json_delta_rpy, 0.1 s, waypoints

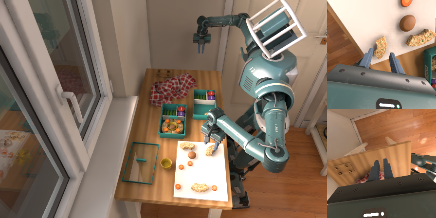R 359 -401 154, -1 -1 -100, -100 1 1, 13. L 307 315 64, 0 0 -100, 80 -60 0, 46. Base. Camera 438 1136 1099, 9 -71 -70, -100 -10 -3

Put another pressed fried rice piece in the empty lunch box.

{"right": {"position": {"x": 0.3, "y": 0.4, "z": -0.3}}, "left": {"position": {"x": 0.0, "y": 0.0, "z": -10.0}, "grip": 0.39}, "base": {"forward": -0.6, "left": -0.1, "turn_left": 0.0}}
